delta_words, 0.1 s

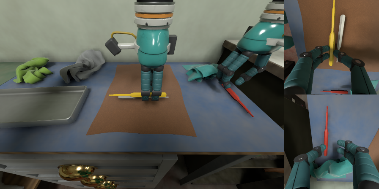R 272 177 249, 0 100 -1, -100 0 -10, 28, tips 0 -24 146, 12 22 146, -12 22 147. L 19 177 200, 0 100 1, 0 -1 100, 8, tips 0 13 145, 12 -13 147, -12 -12 147. Base. Head 0 43. Camera 1049, 0 68 73, 100 0 0

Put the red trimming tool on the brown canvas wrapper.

R right 16 down 4 away 2 cw 6 open 1t500500500i500500500m500500500 L right 10 down 2 near 1 tipaway 0 close 8t500491496i500507497m500508497
